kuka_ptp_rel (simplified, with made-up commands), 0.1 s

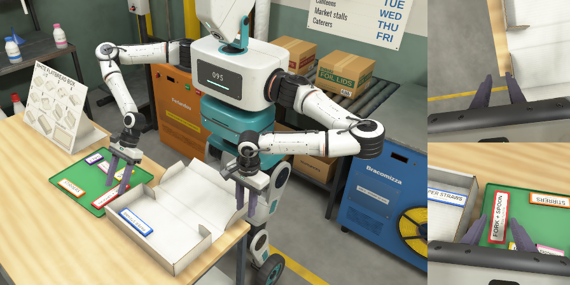R joints 95 43 -123 116 -137 56 90, 514 -185 854, 53 3 -85, 7 -100 0, 60. L joints 101 71 -108 132 87 -81 -121, 332 281 922, 0 0 -100, -2 -100 0, 35. Torso joints 386. Base. Camera 988 764 1784, -59 -55 -59, -68 74 -2

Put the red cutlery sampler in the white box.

R: PTP_REL {A1 -0.43, A2 -0.21, A3 0.03, A4 -0.45, A5 -0.29, A6 -0.19, A7 0.09}
R: GRIP(34.5)
